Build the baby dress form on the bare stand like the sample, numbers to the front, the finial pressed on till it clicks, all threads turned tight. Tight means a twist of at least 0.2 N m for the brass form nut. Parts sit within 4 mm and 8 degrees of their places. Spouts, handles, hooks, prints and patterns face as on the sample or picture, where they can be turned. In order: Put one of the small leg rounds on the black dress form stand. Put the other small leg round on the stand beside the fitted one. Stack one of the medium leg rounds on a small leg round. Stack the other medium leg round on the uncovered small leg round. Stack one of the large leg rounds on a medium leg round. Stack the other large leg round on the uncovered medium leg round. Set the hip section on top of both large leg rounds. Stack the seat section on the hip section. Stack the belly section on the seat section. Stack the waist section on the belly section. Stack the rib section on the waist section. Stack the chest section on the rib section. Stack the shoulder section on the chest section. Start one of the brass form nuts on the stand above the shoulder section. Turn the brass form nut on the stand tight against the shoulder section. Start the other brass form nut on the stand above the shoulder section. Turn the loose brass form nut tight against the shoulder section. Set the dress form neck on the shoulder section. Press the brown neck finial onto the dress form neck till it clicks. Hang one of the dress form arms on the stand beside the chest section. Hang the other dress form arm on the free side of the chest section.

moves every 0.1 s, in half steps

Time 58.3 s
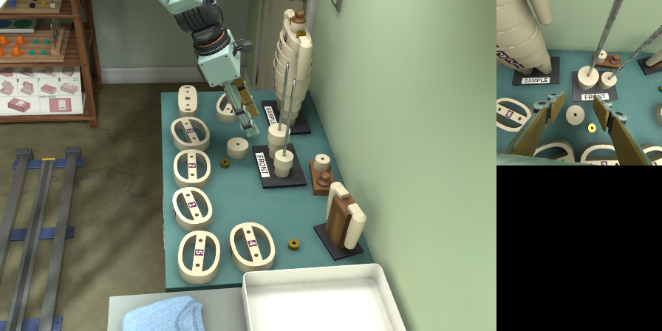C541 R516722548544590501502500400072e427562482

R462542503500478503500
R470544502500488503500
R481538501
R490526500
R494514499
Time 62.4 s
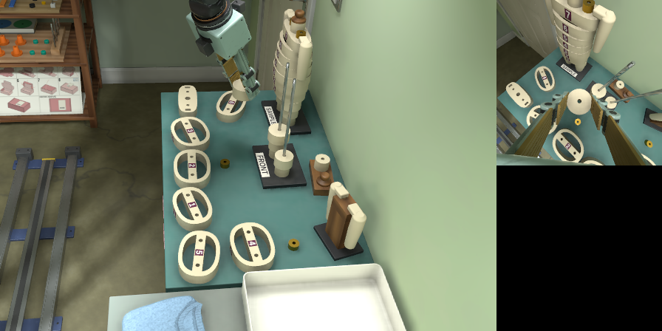C541 R511692546532590528566499425054e421538459

R526438478501470502500
R535438473501468502500
R539434469500466500500
R545436467500462500500
R550438464500462500500
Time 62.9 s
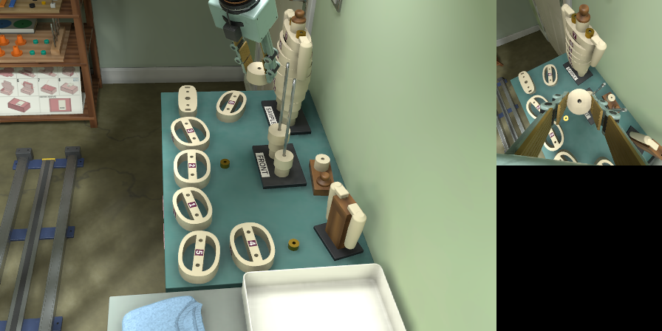C541 R520675539522591536585500448054e425533446

R557442456501462502500
R559446452503464500500
R562454453502472499500
R560462454502482499500
R549476465500492500500
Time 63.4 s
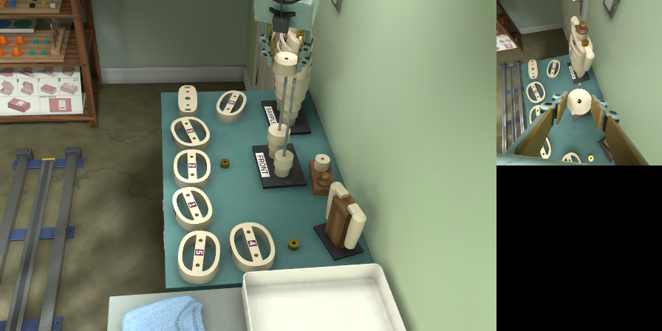C541 R535661527511590541596500474054e435534436

R532490477
R515502489
R504506495
R500508500
R498508501499500498500
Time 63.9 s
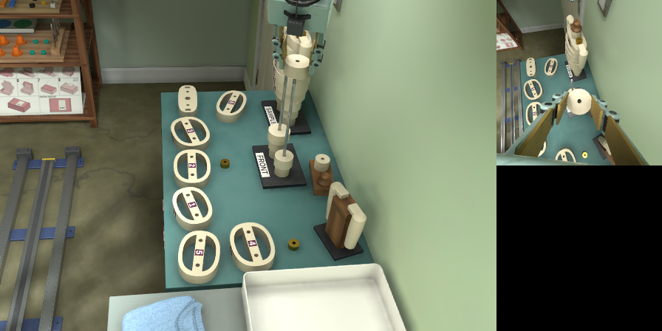C541 R540660524511590542597500474054e438536435

R500506500
hold
hold
hold
R500508503
R500516503
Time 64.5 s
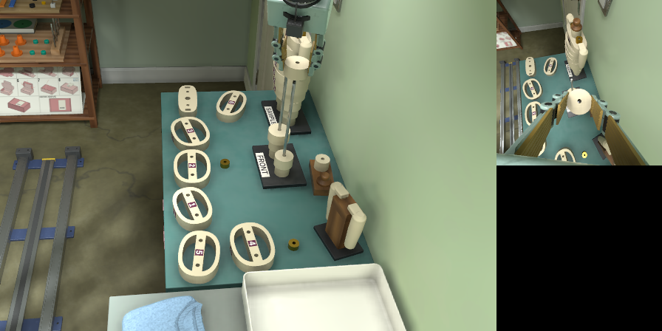C541 R540662524511590541597500475054e438536435

R501518502
R500514500
R500510500
R500510500
R500508500
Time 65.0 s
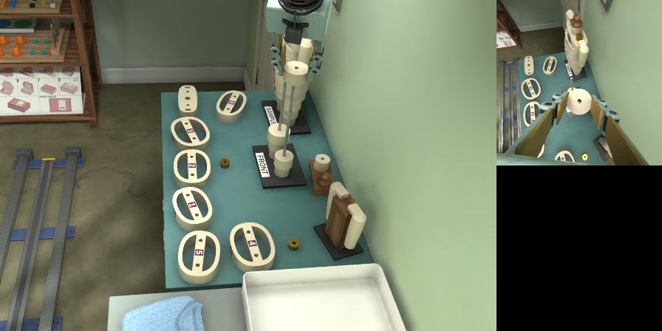C541 R540665524511590541597500475054e439537436

R500508500
hold
hold
hold
R500516500
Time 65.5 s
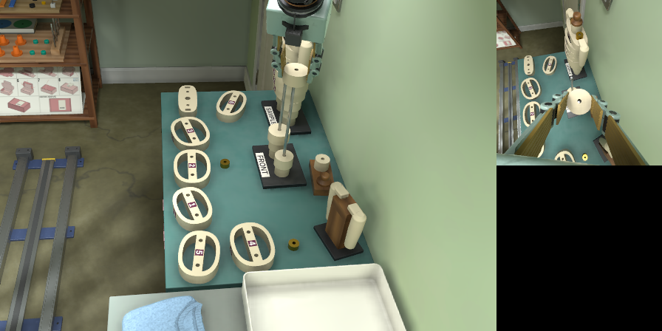C541 R540666524511590541597500475054e439538436

R500534500
R500558500
R500570500
R500588500
R500604500
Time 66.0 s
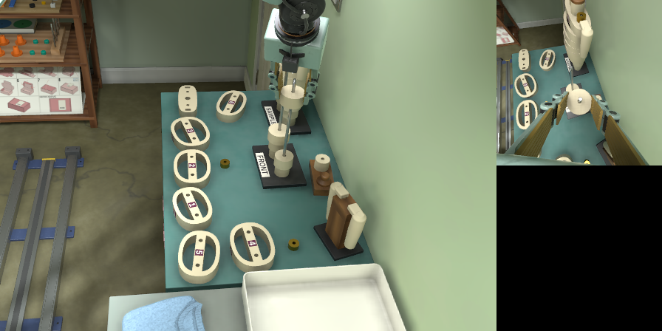C541 R540685524510591541597500475054e444543439

R500610500
R502608499
R499608498
R500606500
R500594500
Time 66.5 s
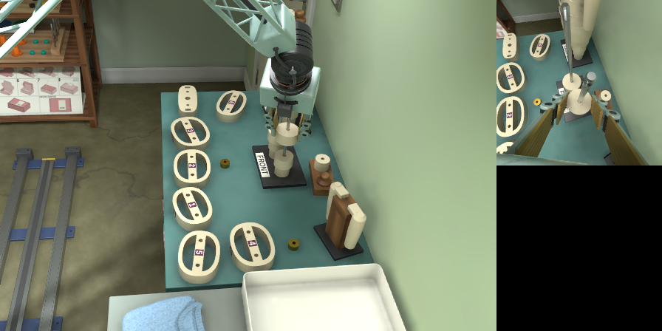C541 R540713524510590541597500475054e454556444

R499576498
R499554498
R500538500
R500522500
R500512500500500500518
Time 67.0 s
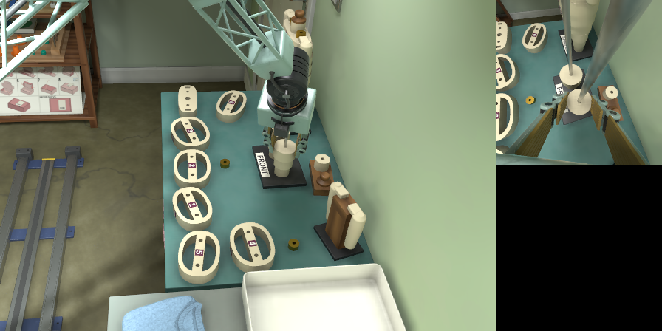C541 R540725524511590541597500475054e459564447

hold
hold
hold
hold
hold
R494490485
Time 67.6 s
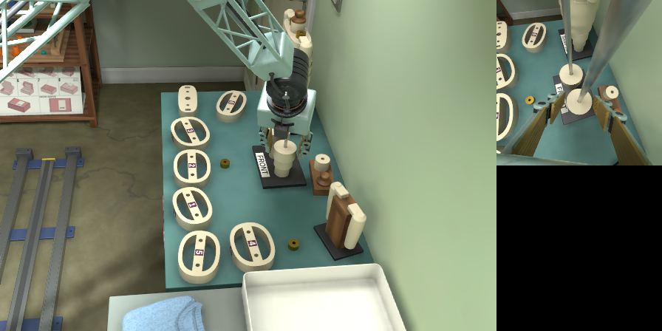C541 R540725524511590541597500475073e459564447

R485480469
R469470451500496500503
R455472441500488500514
R435478431503478500500
R424486429506468501516
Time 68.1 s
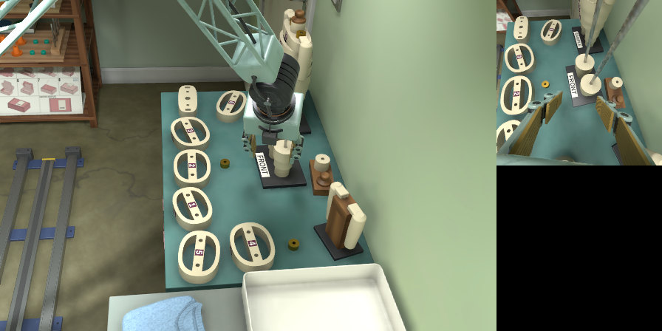C541 R528719509508589544599499485090e455554439

R412496433504464502500
R408506438504462505507
R405512443504462505500
R406518445504462505500
R404524449504462505500
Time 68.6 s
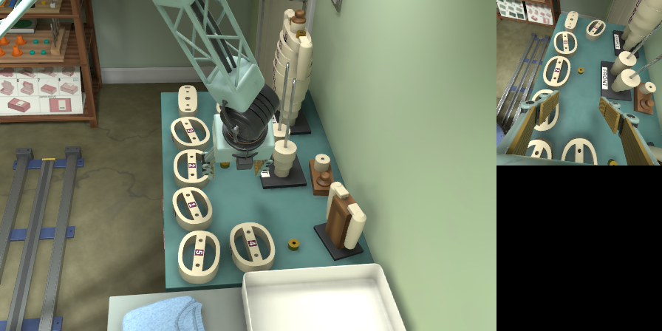C541 R504721494494587548598498517102e453547429

R404530453505462506500
R414538459503468508500
R423540465502476506500
R442538475501486504500
R461532484
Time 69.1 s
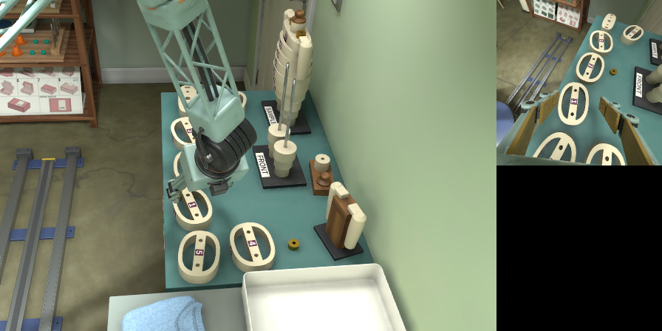C541 R485730485482585549593498536102e456549426

R480524492
R490516497
R499508498
R500506500
hold
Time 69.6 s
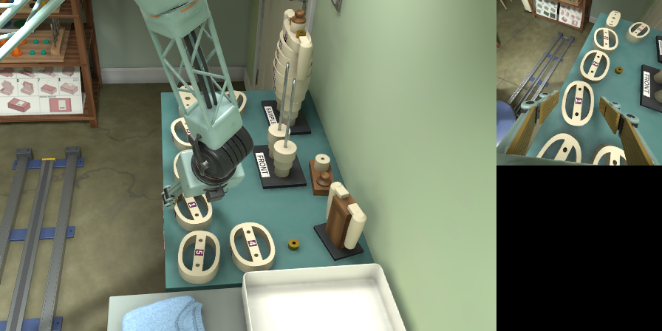C541 R483733484481585548593500537102e458551427

hold
hold
R499518498
R500538500
R500546500
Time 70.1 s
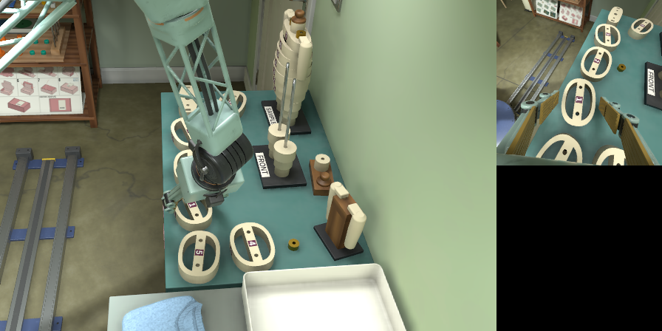C541 R484738484481586548593500537102e460554428

R500538500
R499528498
R502520499
R500508500
hold
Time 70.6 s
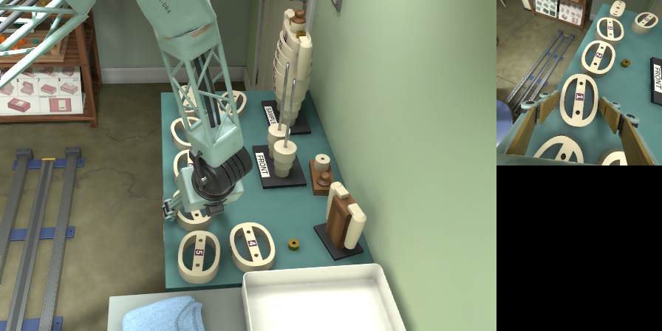C541 R484744484481585548593500537102e464560429

hold
R500500500500500500475
R500500500
hold
hold
hold
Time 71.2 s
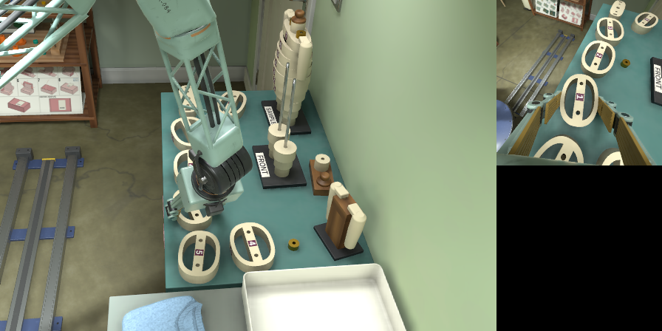C541 R483744484481585548593500537088e464560429

hold
hold
hold
R500480500
R501456502
R504426502
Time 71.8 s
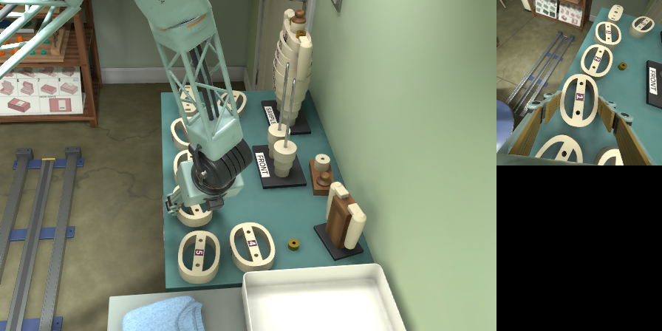C541 R484737484481585548593500537087e462556428

R510410507498502501500
R514398512498504501500
R520394518500504500500
R526394523501504502500
R534394530501506502500
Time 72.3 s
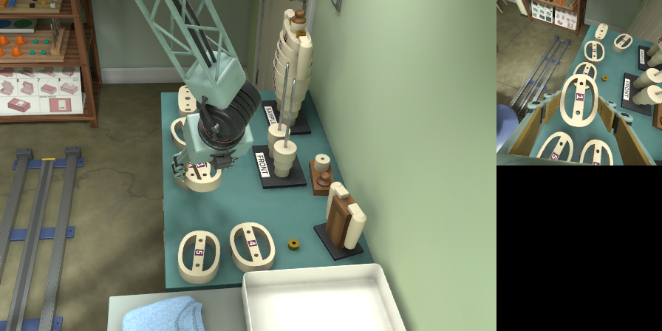C541 R489711488483586548594500533087e447539424

R539400534501506502500
R544402537503508500500
R552406541503508500500
R556410546503508500500
R559416551502508499500
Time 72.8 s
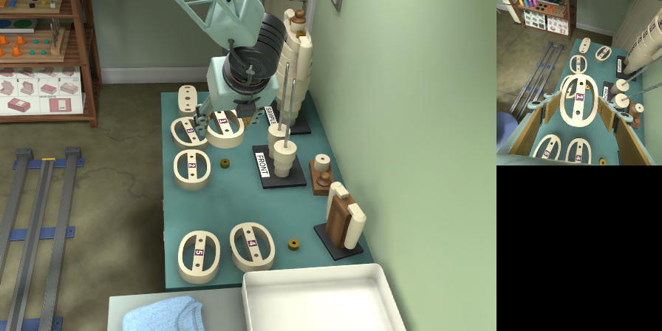C541 R501685499486586548596501527087e437530422

R561422554503508498500
R565426556504508499500
R569430558504508499500
R574436562504508499500
R577442565505508496500
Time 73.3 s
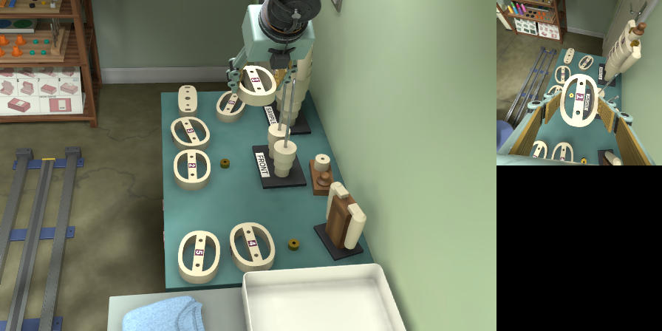C541 R519667513488587549598502520087e437532426

R579448569505508496500
R579456569506508498500
R576472564
R564486555
R543500538505502496500
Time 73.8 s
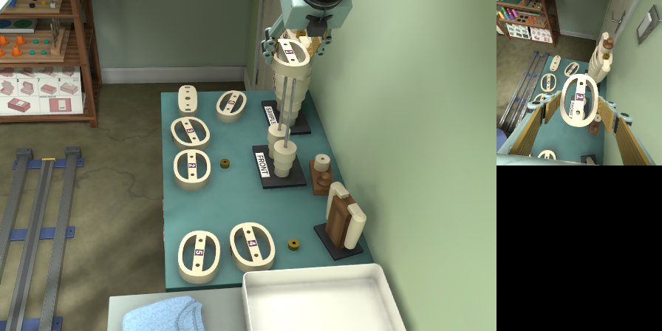C541 R537658528490586550598502517087e447543434

R524508522
R510512510
R505514504
R500514500
R500510500
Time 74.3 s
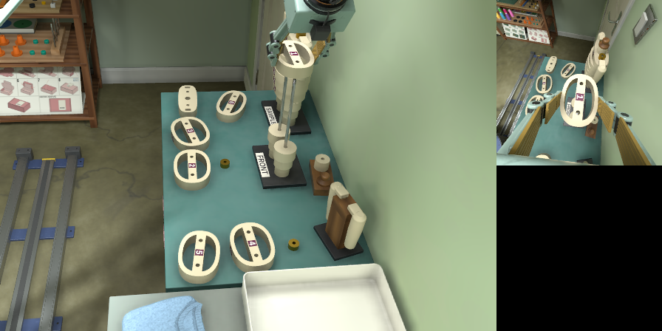C541 R539661530492586551599500516087e449546436

hold
R500502500
hold
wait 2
R500508500
R500518500
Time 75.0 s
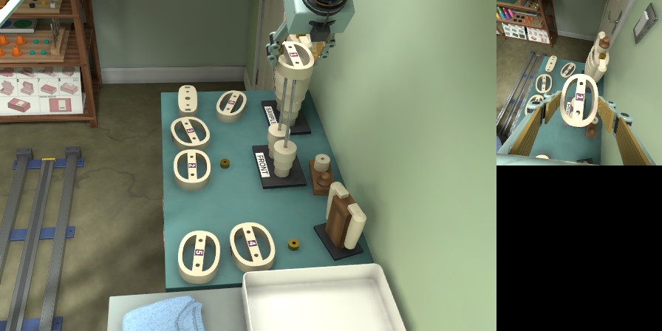C541 R539662530492586551599500516087e449546436

R501520502
R500514500
R500510500
R500508500
R500508500
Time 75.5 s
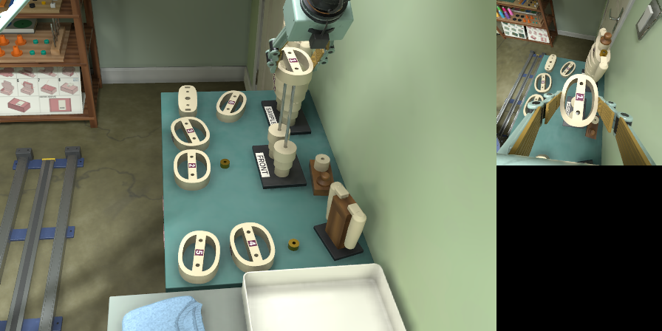C541 R539666530492586551599500516087e450548436

R500508500
hold
hold
hold
R500514500
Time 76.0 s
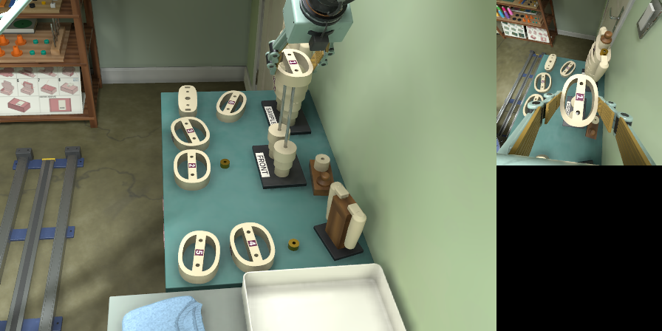C541 R539667530492586551599500516087e450548437

R498530501
R500550500
R500560500
R500576500
R500590500
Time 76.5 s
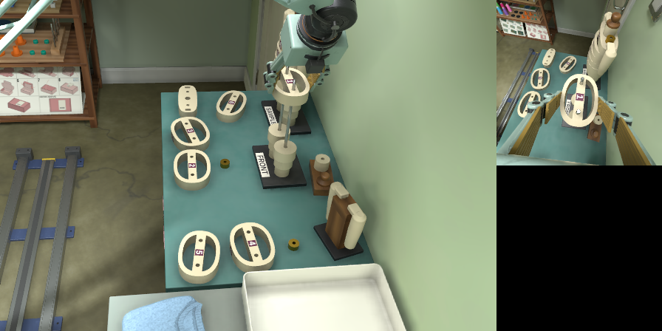C541 R539682530491586551599500517087e454553439

R500596500
R499594498
R499594498
R502592499
R500582500
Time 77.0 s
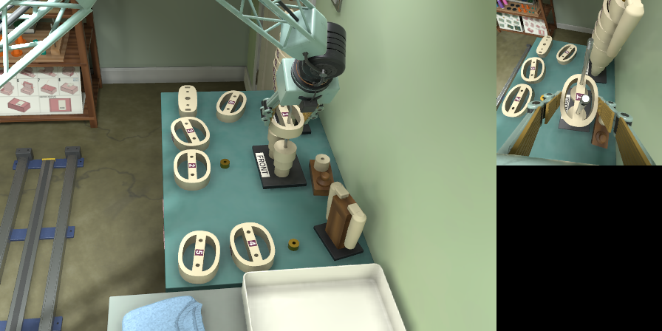C541 R539707530491586551599500517087e462564442

R500566500
R499546498
R499532498
R500520500
R500510500500500500514
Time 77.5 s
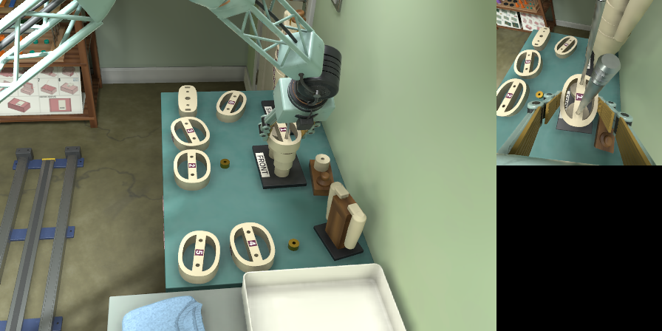C541 R539717530491586551599500516087e465570444

hold
hold
hold
hold
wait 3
R502488486
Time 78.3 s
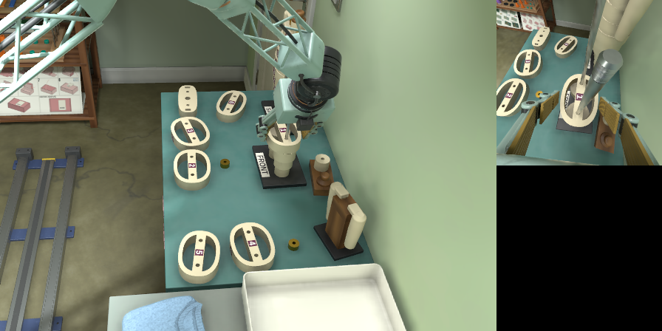C541 R539718530491586551599500516102e466571445

R505474466500500500495
R503458443497502500500
R498452430492502499475
R487450423486500498500
R472456424482500498471
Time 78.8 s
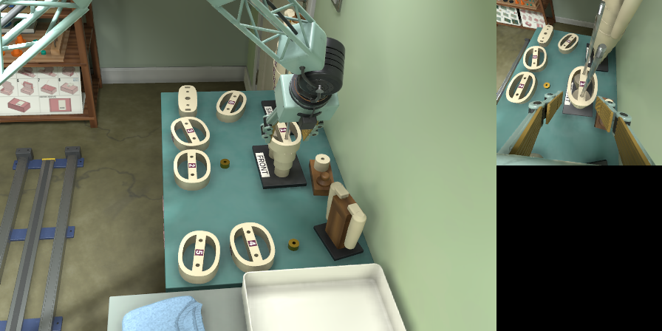C541 R539708516494588548599499515078e461559436

R458472439480502500500
R444488457480502500476
R425508478477500499500
R409524494474500499477
R402536511474500499500
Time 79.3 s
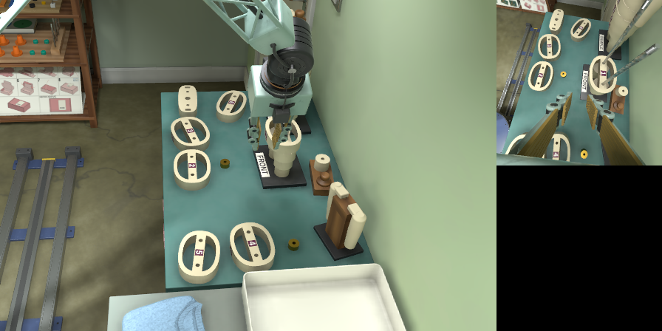C541 R523706506496594533599499513032e449547437

R402546521474502499500
R405552529472502498500
R407554535472502498500
R411556537474502499500
R415558539476502498500
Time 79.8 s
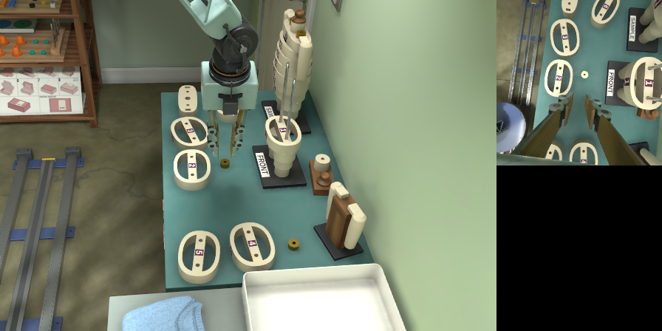C541 R498719514499599512599499511031e437547454

R424554538479500498500
R431552538483500500500
R443544531490500500500
R455538527496500501500
R470528517
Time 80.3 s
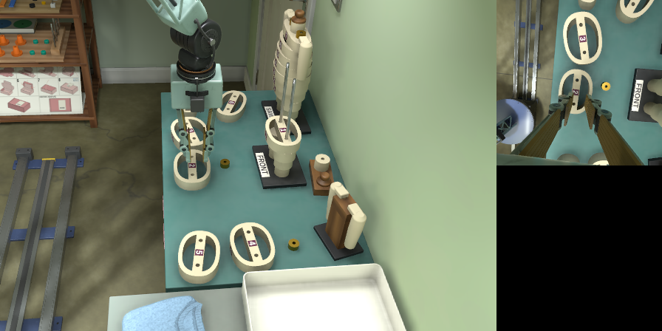C541 R482732523501600499599499510031e431554471

R483518510
hold
R498502501
R500502500
hold
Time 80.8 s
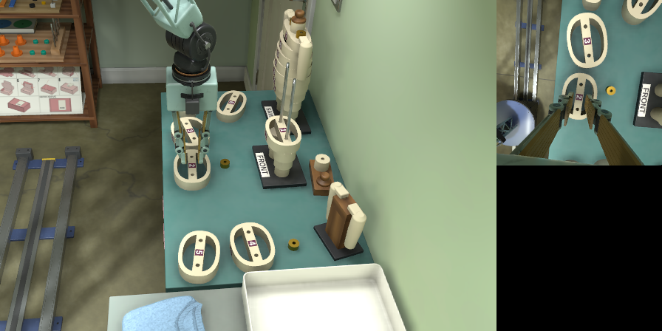C541 R479734524500600500599500511031e430555473

hold
hold
R500516500
R500532500
R500540500
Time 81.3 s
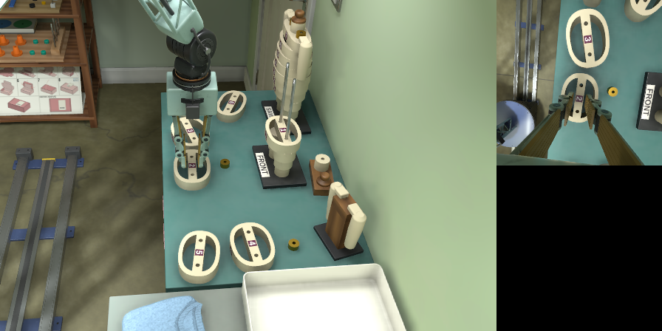C541 R479739524500600500599500511031e432557474

R500532500
R500522500
R500516500
R500508500
hold
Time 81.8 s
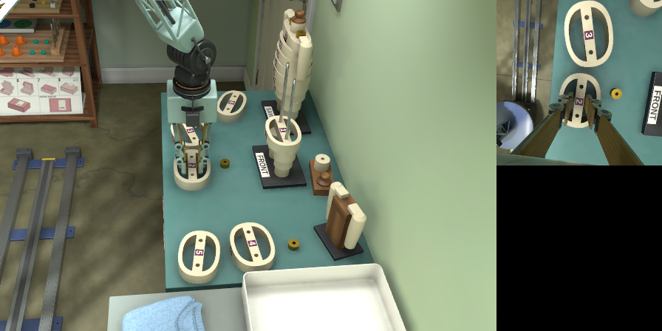C541 R479743524500600500599500511031e434561476

hold
R500498500500500500479
hold
R500500500
hold
hold
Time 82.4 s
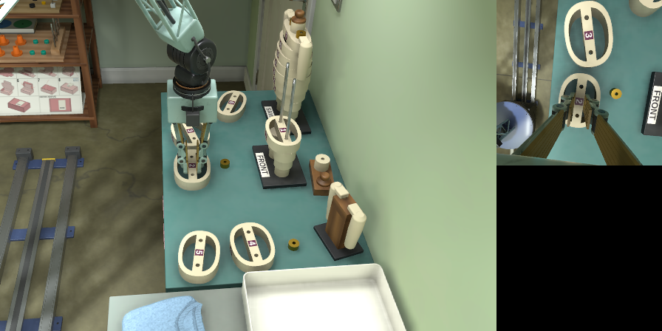C541 R479743524500600500599500511021e434561476

hold
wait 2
R494480499
R492456499
R489426498
R492410499
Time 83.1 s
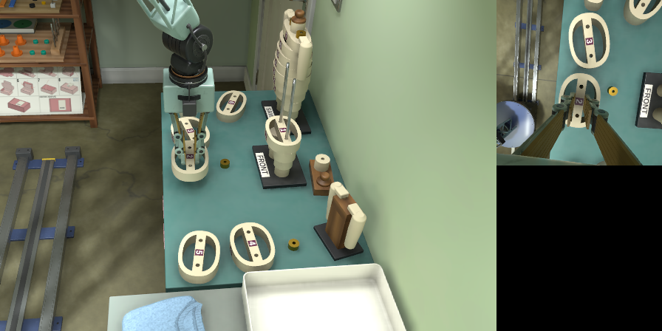C541 R478732524501600501599499511021e430555473

R497394500
R506386501498498501500
R518386504
R531386505498498501500
R542392507
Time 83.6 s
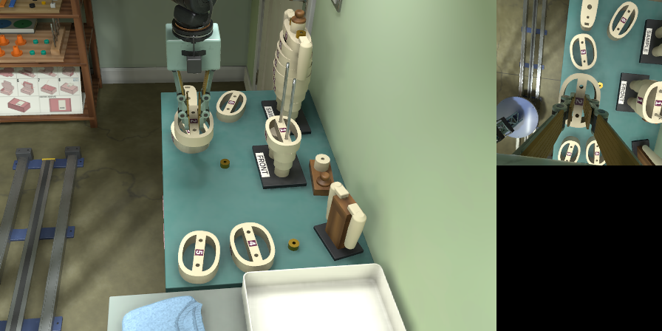C541 R482703524501600500599499512021e421540462

R553396509500498503500
R564404513498496501500
R572410515
R579418514
R587422514500498500500
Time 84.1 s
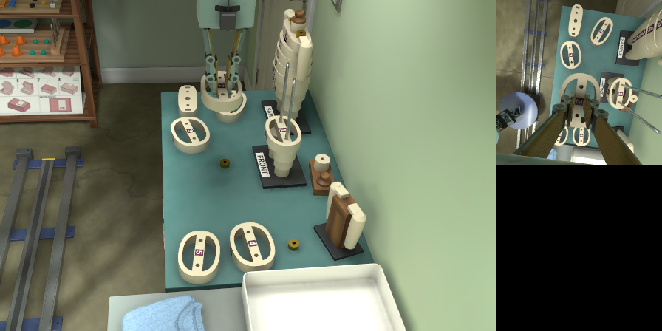C541 R499678527499600499599501514021e423538457

R593430516
R599436517500498497500
R602444518500498497500
R604452518500498497500
R602462518500498497500
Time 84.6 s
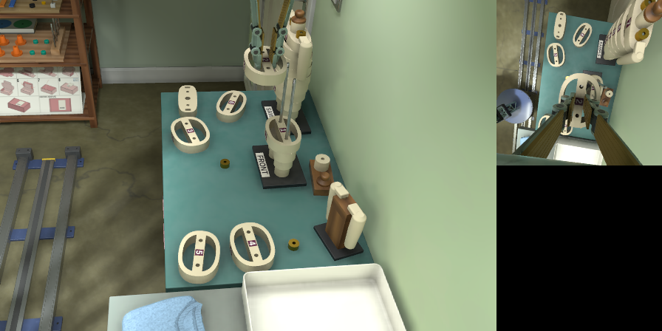C541 R525662531498600499599502516021e436548458

R592470518
R571482513
R550494508
R528502505
R512506503
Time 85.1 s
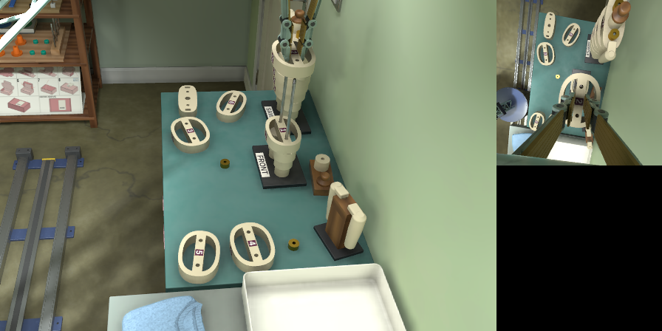C541 R539659534499600499599501516021e447561462

R501508502
R500508500
hold
hold
R500500500
hold
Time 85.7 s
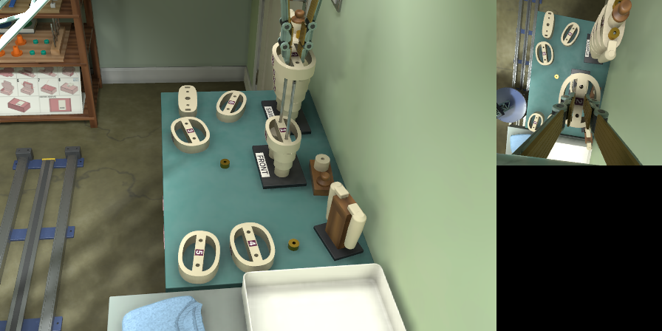C541 R539661534500600499599500516021e447561462

hold
R500508500
R500518500
R500520500
R500514500
R500508500
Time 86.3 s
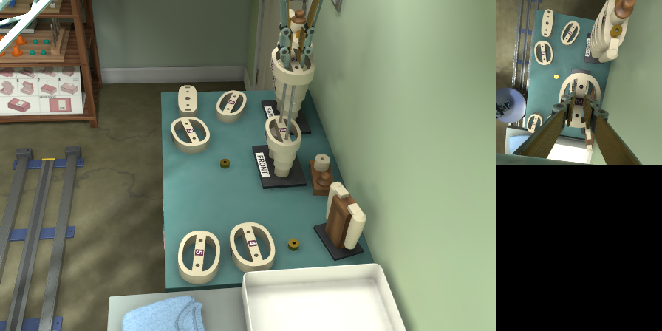C541 R539664534500600499599500516021e447562462

R501508502
R500508500
R498506501
R498504501
hold
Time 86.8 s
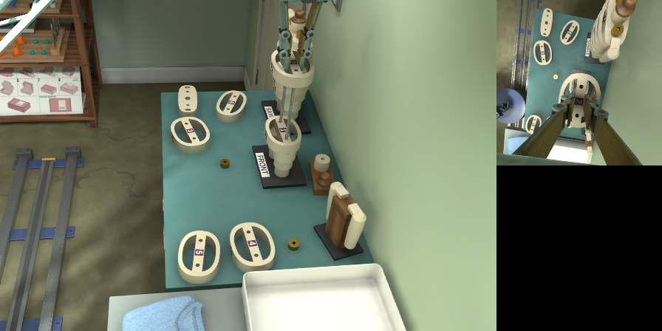C541 R539666534500600499599500516021e447562462

hold
hold
R500514500
R500532500
R502554499
R502566499
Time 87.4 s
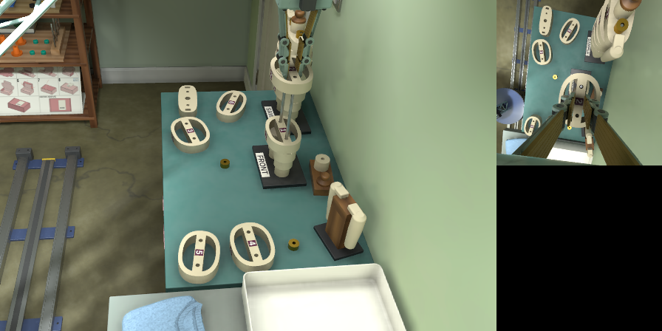C541 R539672534500600499599500516021e448564463

R500584500
R500596500
R500602500
R500598500
R500588500
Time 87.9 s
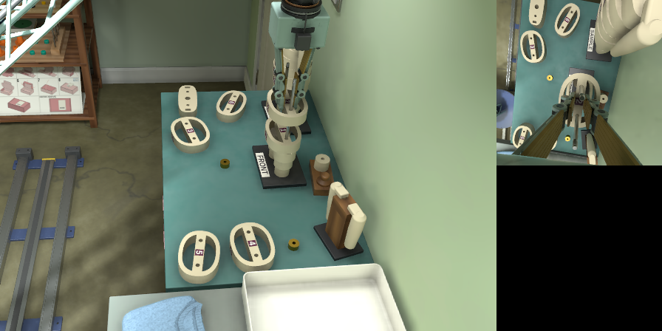C541 R539697534499600499599501516021e452572466

R500570500
R500550500
R500534500
R500518500
R500512500500500500510
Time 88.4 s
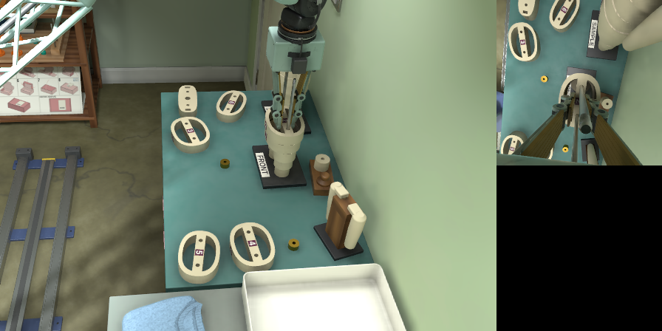C541 R539710534500600499599500516021e454576468

hold
hold
hold
hold
hold
R500480500
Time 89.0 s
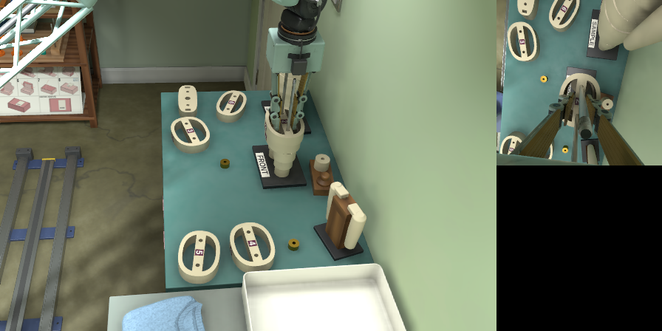C541 R539710534500600499599500516031e454577468

R498456501
R497426500
R498408501500498500500
R498394501
R495388504500496500500
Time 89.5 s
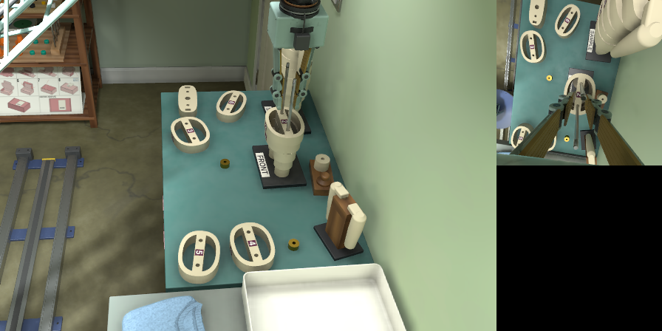C541 R538691534501600500599500517031e450568465

R489388505498494501500
R485386506498494501500
R477390509498496501500
R468396513500496503500
R457418519500494503500
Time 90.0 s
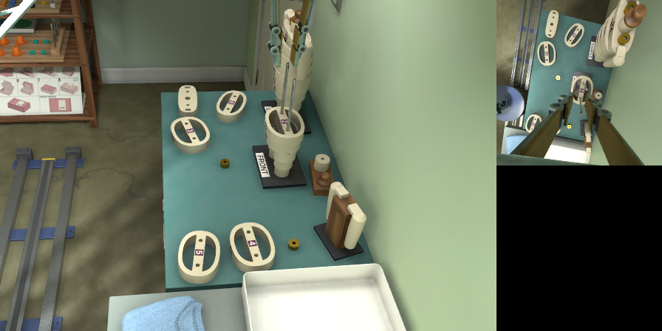C541 R533661536501600500598499521031e443557462

R452444522
R442478525498496501500
R435508530498496501500
R426540531498496501500
R425566532501496502500
